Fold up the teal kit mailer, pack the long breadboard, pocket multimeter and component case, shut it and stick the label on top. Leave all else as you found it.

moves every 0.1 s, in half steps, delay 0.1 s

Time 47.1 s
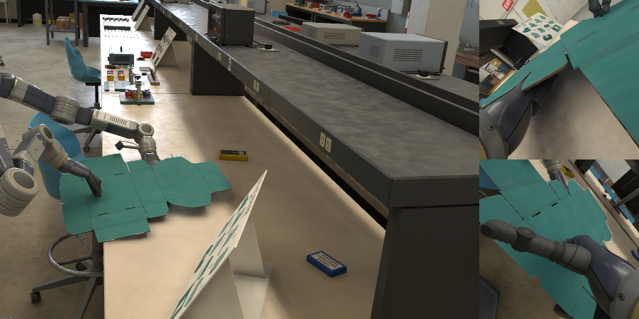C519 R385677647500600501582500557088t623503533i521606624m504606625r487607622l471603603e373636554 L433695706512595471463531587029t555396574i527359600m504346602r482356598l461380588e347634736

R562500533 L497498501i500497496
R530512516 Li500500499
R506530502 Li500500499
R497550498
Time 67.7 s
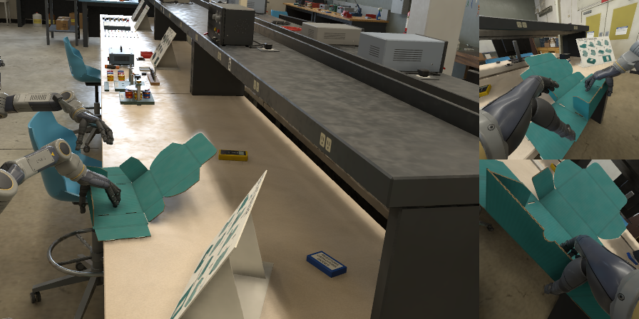C519 R401683641507600504581492557087t515497625i520601626m504597622r488590622l472591609e364634545 L380654706517572433409538517096t515512623i521395624m504394625r488393622l473399604e275640760

L493512507474476499500
L491516506483486496500
L488522506496498492500
L487530508506510487500
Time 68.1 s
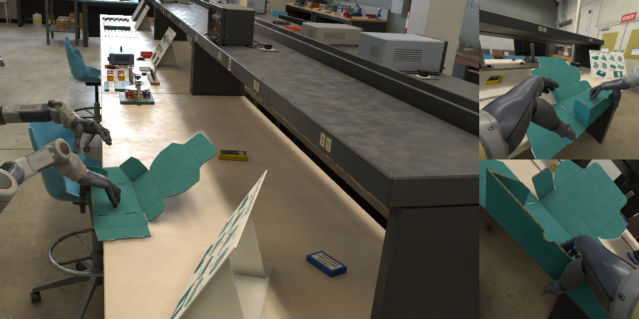C519 R401683641507600504581492557087t515497625i520601626m504597622r488590622l472591609e364634545 L378657708529560425409542499096t515512623i521395624m504394625r488393622l473399604e265649748

L483534508515518481500
L480534508519524479500e502512487
L478532507519524479500
L480540508517518482500
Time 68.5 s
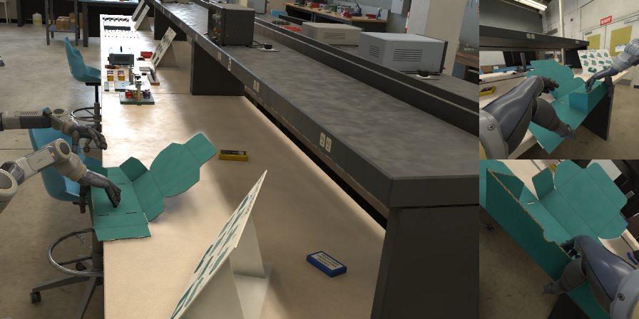C519 R401683641507600504581492557087t515497625i520601626m504597622r488590622l472591609e364634545 L373664710528564428417554516096t515512623i521395624m504394625r488393622l473399604e264654741

L485552511512510489500
L493564514506504495500
L502574518501498498500e505516482
L520564521
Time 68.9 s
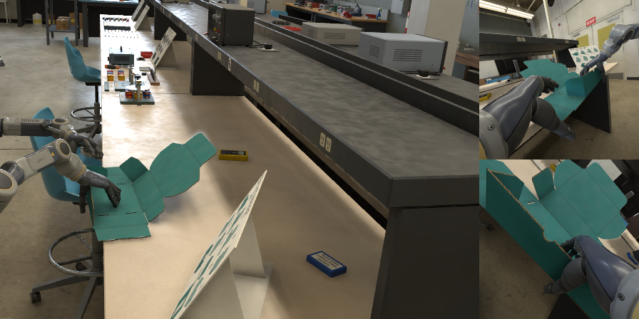C519 R401683641507600504581492557087t515497625i520601626m504597622r488590622l472591609e364634545 L370676713529567431423559525096t515512623i521395624m504394625r488393622l473399604e264657737

L540542520502498501500
L552524516
L553510512
L541480504499500502500
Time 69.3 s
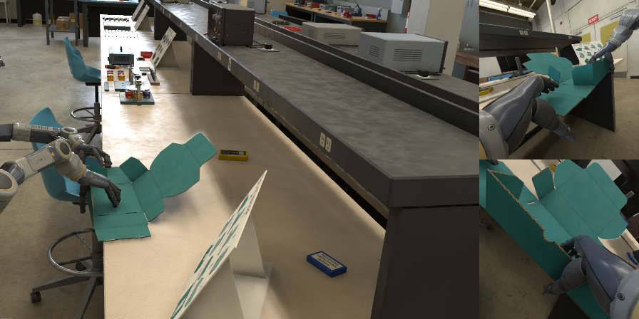C519 R401683641507600504581492557087t515497625i520601626m504597622r488590622l472591609e364634545 L378685717530567432423559524096t515512623i521395624m504394625r488393622l473399604e271660738

L528450498497500501500e513484526
L527440492492498502500e513484526
L536446491484496506500e522490520
L550462498478490511500e532494517
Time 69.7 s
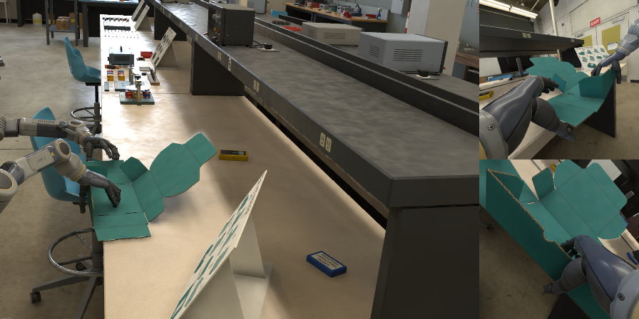C519 R401683641507600504581492557087t515497625i520601626m503597622r488590622l472591609e364634545 L385674716529564429422559521096t515513623i521395624m504394625r488393622l473399604e277657744

L563478504476484517500e536494518
L560490508478480521500e532492517
L551496511480480525500
L544502511480480525500t500498501
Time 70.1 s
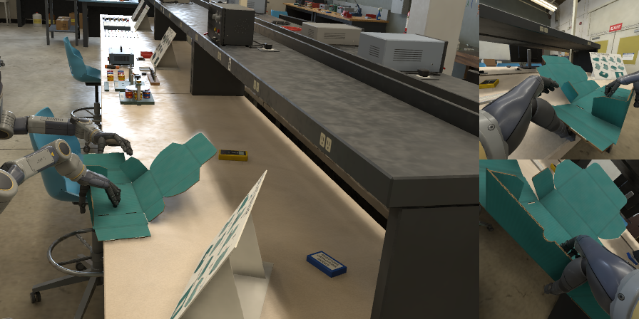C519 R401683641507600504581492557087t515497625i520601626m503597622r488590622l472591609e364634545 L397669717529555422413549502096t515513623i521395624m504394625r488393622l473399604e284655748

L542504509480480525500
L543504508479482527500t501498501
L547506506479482527500
L552508502481484528500e538472526
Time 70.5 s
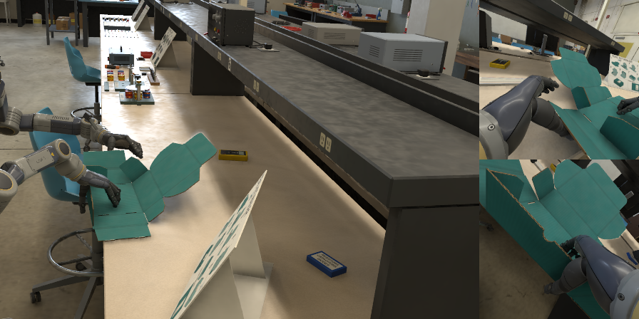C519 R401683641507600504581492557087t515497625i520601626m503597622r488590622l472591609e364634545 L406670720530548417406530483096t515512623i521395624m504394625r488393622l473399604e289652752

L553510500481484528500e544466528
L548510497483486525500
L541510497485488521500
L527506497491492513500t502498501
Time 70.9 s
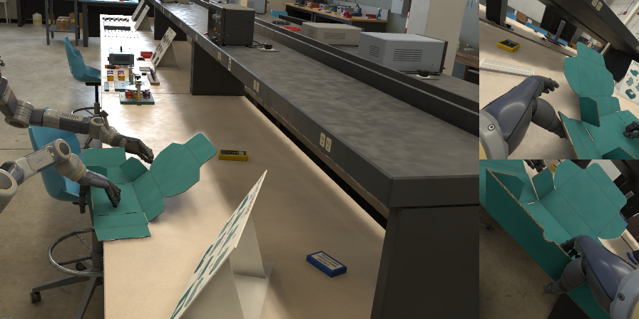C519 R401683641507600504581492557087t515497624i520601626m503597622r488590622l472591609e364634545 L416671720530541414405508470096t514513623i521395624m504394625r488393622l473399604e298646757

L513502499t503498501
hold
L501500498502500501500t503497501
Lt503497501
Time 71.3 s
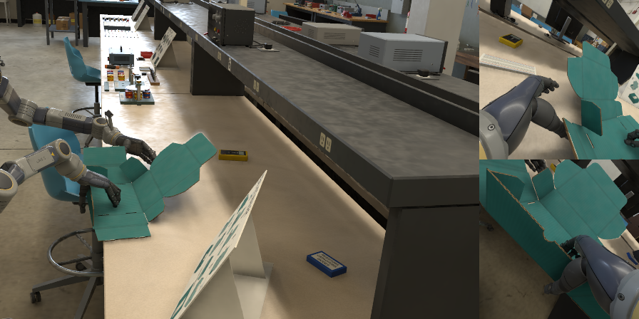C519 R401683641507600504581492557087t515497625i520601626m503597622r488590622l472591609e364634545 L418672720531540414405504468096t514513623i521395624m504394625r488393622l473399604e301645757

hold
Lt503498501
hold
hold
L518502478499510504500
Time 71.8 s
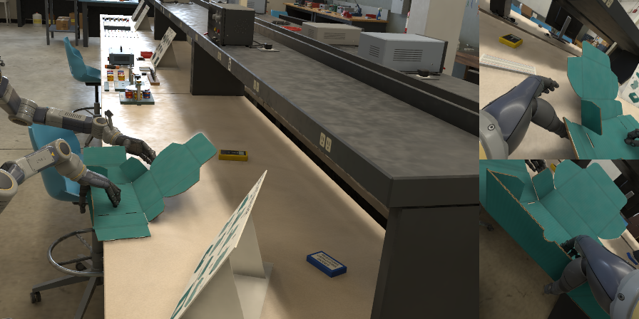C519 R401683641507600504581492557087t515497625i520601626m503597622r488590622l472591609e364634545 L418672720531541414405504468096t515512623i521395624m504394625r488393622l473399604e301644758

L531502456498522506500
L534496441500526500500
L528490439501524491500e553500483
R494536491 L513486446504522481500e532508481
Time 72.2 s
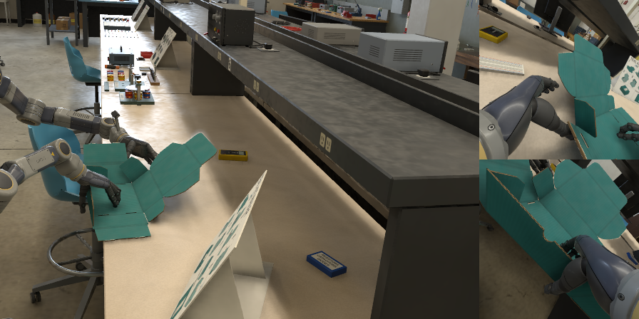C519 R401683641507600504581492557087t515497625i520601626m503597622r488590622l472591609e364634545 L422671712518541410402502481096t515512623i521395624m504394625r488393622l473399604e311643756

L498480457504520473500
L489478466503514471500i500501501
L485478473504508469500t502500500
L475478473506498470500i499500500
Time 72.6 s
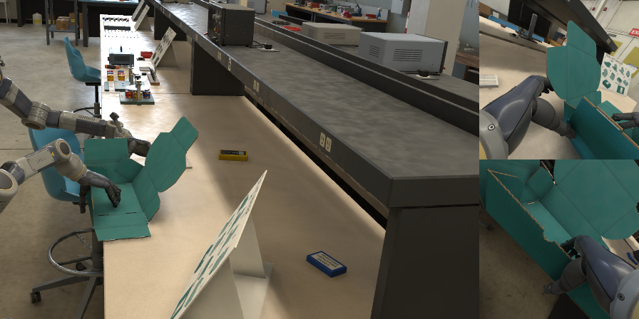C519 R401683641507600504581492557087t515497625i520601626m503597622r488590622l472591609e364634545 L423667703512541409402520496096t515510624i521394624m504394625r488393622l473399604e315646752

L467478475507490476500t503501500
L463478477507486483500t503501500i500499500e437526493
L464478478507480490500t503501500e437516500
L471484485503476499500t503501500e443502509
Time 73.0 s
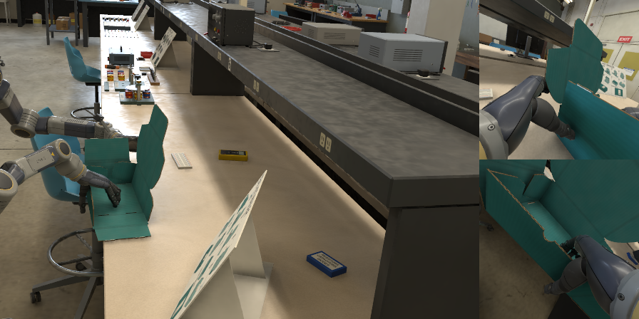C519 R401683641507600504581492557087t515497625i520601626m503597622r488590622l472591609e364634545 L417662698524542413408538493096t515511623i520394624m504394625r488393622l473399604e304653749

L480488494500474507500e456486521
L489494498500482507500e475484519
Le492492509
Li501498499
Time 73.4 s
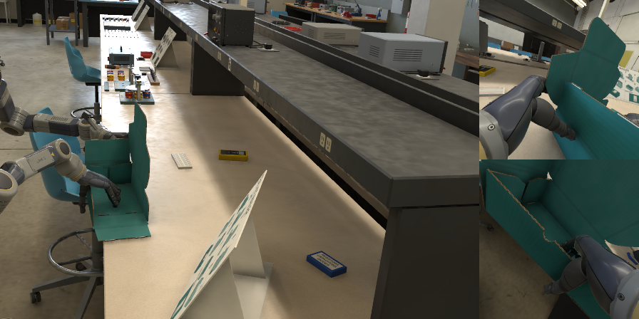C519 R401683641507600504581492557087t515497625i520601626m503597622r488590622l472591609e364634545 L412660697537544418409537479096t515512623i521395625m504394625r488393622l473399604e295652752

hold
hold
Li500496498
Li500495498e497516483
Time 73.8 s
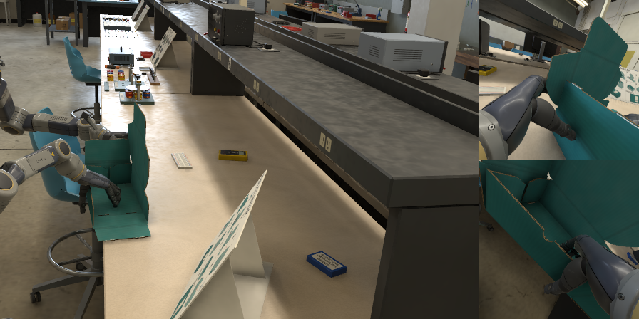C519 R401683641507600504581492557087t515497625i520601626m503597622r488590622l472591609e364634545 L412660697537544418409537479096t515512623i521397625m504394625r488393622l473399604e295652752

Li500494498e494532467
Le494538459
Li500495498e496536453
Le498536450
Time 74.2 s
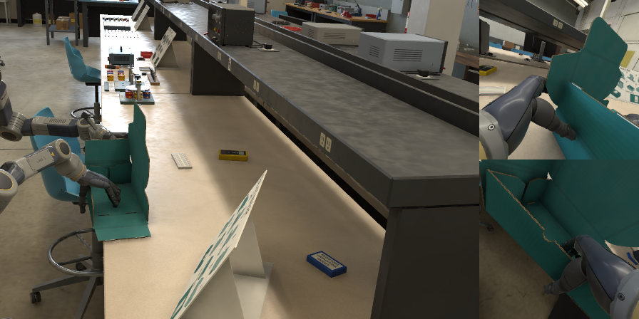C519 R401683641507600504581492557087t515497625i520601626m503597622r488590622l472591609e364634545 L412660697537544418409537479096t516512623i521393624m504394625r488393622l473399604e294657746

Le500534447
L501500496t501500500i500499500e502532451
L497488493500496507500e502518470
L494476488500492517500e499498502
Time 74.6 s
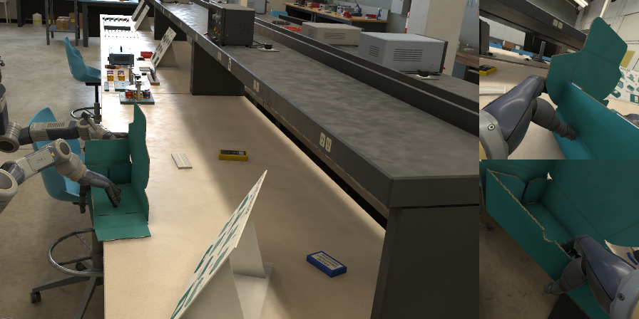C519 R401683641507600504581492557087t515497625i520601626m503597622r488590622l472591609e364634545 L412660697537544418409537479096t516512623i521393624m504394625r488393622l473399604e294664735

L490466483503488524500
R493536493 L486464481503484527500i500501500
L492476480506478526500
L500492478510476521500i500502501
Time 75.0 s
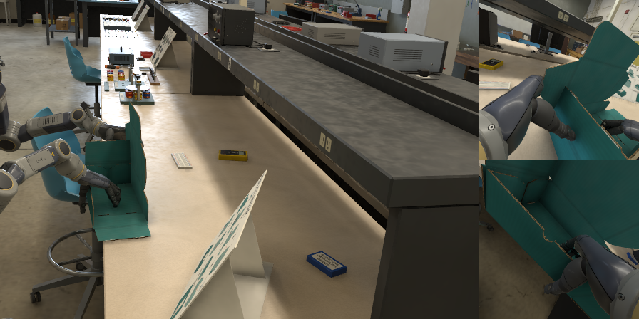C519 R401683641507600504582492557087t515497625i520601626m503597622r488590622l472591609e364634545 L410654694536551422407522471096t515513623i521392623m504394625r488393622l473399604e295663738

L503502475514474515500i500502501
L504510469516472511500t503499500
L504518466517470507500t504499500
L501530467517468504500e504528442
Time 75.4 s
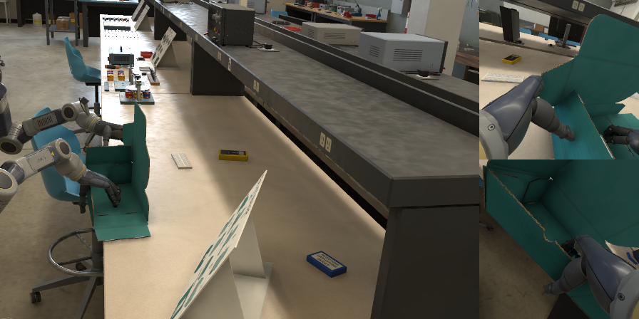C519 R401683641507600504582492557087t515497625i520601626m503597622r488590622l472591609e364634545 L410654693544562434412514454096t513513622i521394624m504394625r488393622l473398604e299665733

L499538473514468500500
L498538482511472495500t504498501
L499528487508482496500t501498501i500501500
Lt499497501
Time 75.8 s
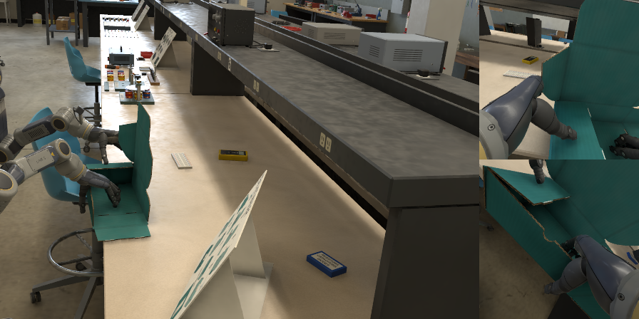C519 R401683641507600504582492557087t515497625i520601626m503597622r488590622l472591609e364634545 L409659690557566452425519436096t520513623i521395624m504394625r488393622l473398604e296671719

Lt497497500i500501500
Ri501499500 Lt496497500i500502500
Li500503501
Lt495497501i500505502
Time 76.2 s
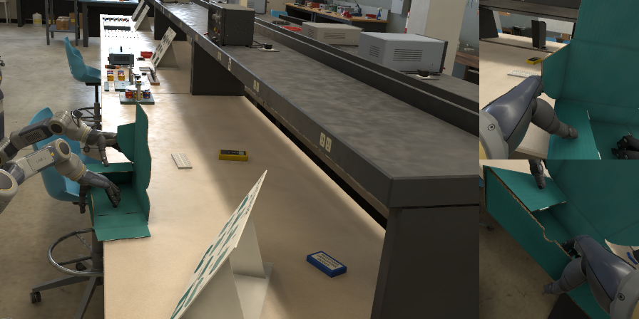C519 R401683641507600504582492557087t515497625i520601626m503598622r488590622l472591609e364634545 L409660689559566454427520434096t521511623i521397625m504394625r488393622l473398604e295672716

Li500505502
Lt493497500i500503501
Lt492496500
Lt491496500i500499499
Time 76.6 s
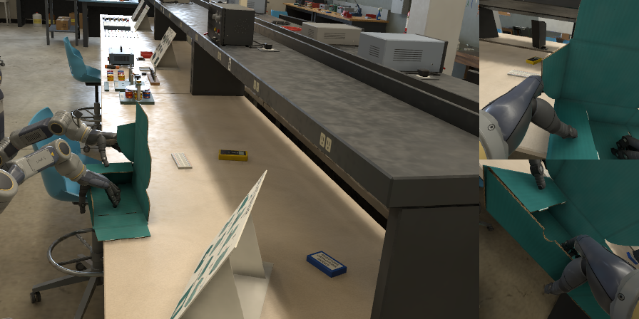C519 R401683641507600504582492557087t515497625i520601626m503598622r488590622l472591609e364634545 L409660689559566454427520434096t520511623i521402626m504394625r488393622l473398603e295672716

L504508498t491497500i500498499
Lt491497500
Lt491498500
Lt494498500
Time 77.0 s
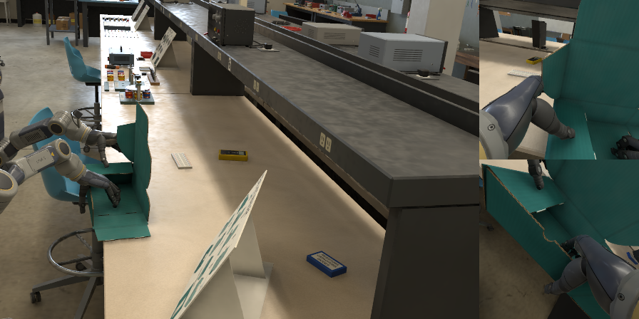C519 R401683641507600504582492557087t515497625i520601626m503598622r488590622l472591609e364634545 L409660689559566455427520434096t515509623i521400626m504394625r488393622l473398603e295672716

L504508498503500502500t500488503i500501501m500505500r500505500l500505503
L501510498502496504500t502489502
L498512496503490507500t502491501i500499500m500505500
L493514495505484511500i500498499m500505500r500504500l500505502
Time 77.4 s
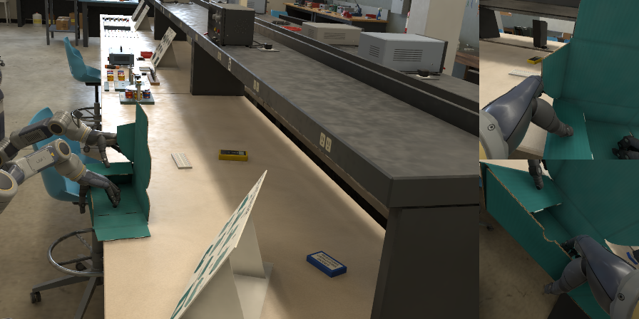C519 R401683641507600504582492557087t515497625i520601626m503598622r488590622l472591609e364634545 L409661689559567456428519433089t515502625i521400626m504397625r488397622l473402606e295672716

L491516496505480513500t499497500i500496499m500505500r500505500l500505502
L489518495505476518500t498496500m500505500l500505502
L487516494505474518500t498495500m500505500r500505500l499506501
L490516493503476517500m500505500r500505500l499504500
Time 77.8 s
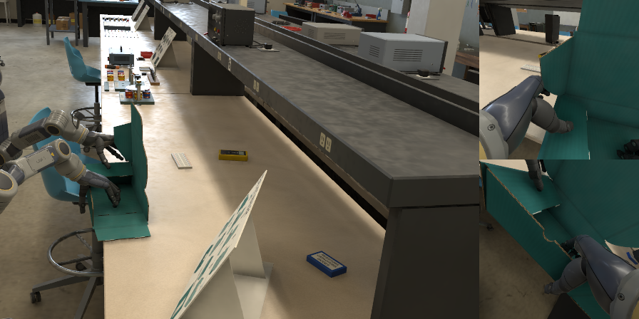C519 R401683641507600504582492557087t515497625i520601626m503598622r488590622l472591609e364634545 L406663689559574466438514423080t518496625i521399626m504403625r488403622l473410609e300671717

L492516494501478516500t496497500m500505500r500505500
L492516494500478517500t496497500m500505500r500505500
L492516494499478519500t496497500m500505500r500505500l499497498
L493516493499478519500m500505500r500505500l499497498
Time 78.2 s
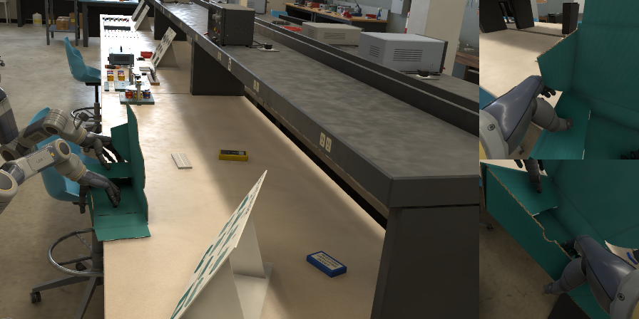C519 R401683641507600504582492557087t515497625i520601626m503598622r488590622l472591609e364634545 L403665689555580477452508413072t520490625i521397625m504409625r488408622l473417611e311669719

L493516493500480517500t495497500m500505500r500505500l499493498
L493516495500482517500m500505500r500505500
L495516497501486516500t495498500m500505500r500505500
L498516496504492515500t495498500m500505500r500505500
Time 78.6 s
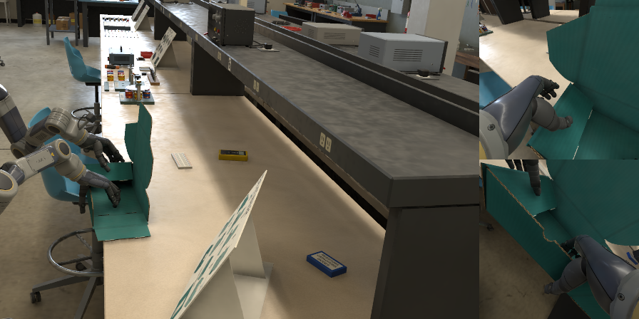C519 R401683641507600504582492557087t515497625i520601626m503598622r488590622l472591609e364634545 L401667688549586483467501406066t520487625i521397625m504415625r488415622l473414610e320666717

L501518496508496513500m500505500r500505500
L502520494511498512500t495498500m500505500r500505500l500497499
L504524491514500512500t496503500m500505500r500505500e523488499
L506524492516500511500m500505500r500505500
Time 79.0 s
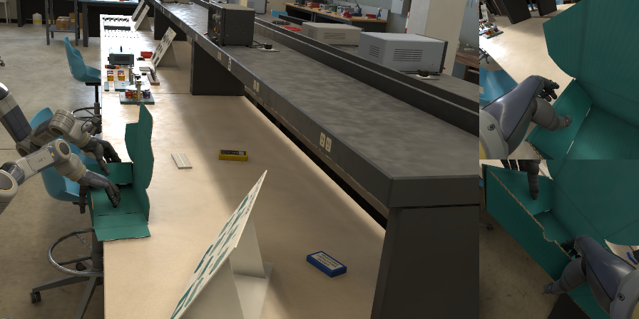C519 R401683641507600504582492557087t515497625i520601626m503598622r488590622l472591609e364634545 L401670688542590490472502404061t519485625i521397625m504422625r488421622l473412610e325664716

L506524492519498511500m500505500r500505500
L507524490518498510500t497502500m500505500r500505500
L504520491514500507500m500505500r500505500
L505514493513500506500t498501500m500505500r500505500
